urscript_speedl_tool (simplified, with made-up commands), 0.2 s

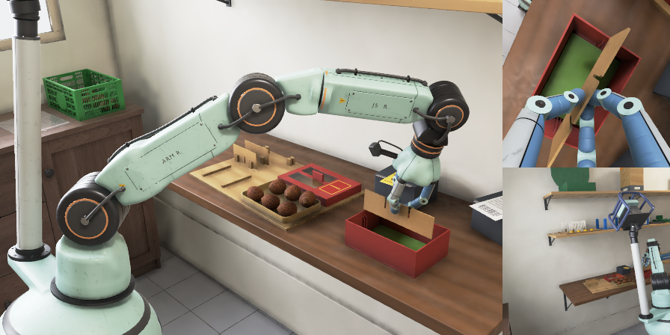R 284 566 1027, -22 95 23, 75 2 66, 0, tips 0 -10 147, 6 4 146, -5 4 146. Base. Camera 675, -2 41 91, 100 5 0

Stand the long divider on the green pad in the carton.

speedl(in_tool([-0.008, 0.000, 0.013, -0.07, 0.09, -0.05]), a=5)
rq_move(255)
set_thumb([0.000, 0.000, 0.000])
set_index([0.000, 0.000, 0.000])
set_middle([0.000, 0.000, 0.000])
set_base([0.000, 0.000, 0.00])
